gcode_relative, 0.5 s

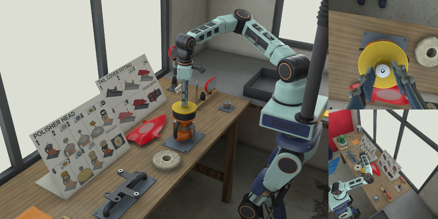R 455 196 234, 0 0 -100, -39 92 -1, 37. Base. Camera -304 1548 1093, 47 -72 -51, -84 -54 -1

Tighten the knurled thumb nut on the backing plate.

G91 G1 X0.3 Y-0.1 Z0.1 A-0.3 B-0.3 C0.3 S23.5
